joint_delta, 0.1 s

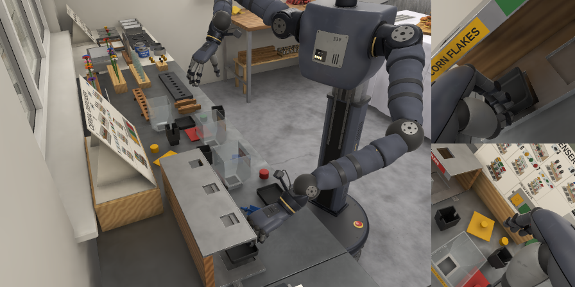R joints 1 112 -1 135 73 -50 58, 428 -328 305, 0 0 -100, 100 0 0, 96, tips 15 -12 123, 21 106 124, 4 106 125, -13 107 122, -28 104 102. L joints 56 29 -74 59 44 -20 25, 728 174 42, 29 -10 -95, -89 33 -30, 0, tips 15 -40 124, 23 -53 126, 6 -54 125, -10 -42 56, -22 -41 51. Torso joints 736. Base. Camera 1221 592 819, -55 -62 -56, -72 69 -5

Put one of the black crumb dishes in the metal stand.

L498478502462494523499500t501488496i499507497m500505497r500500500l501501501
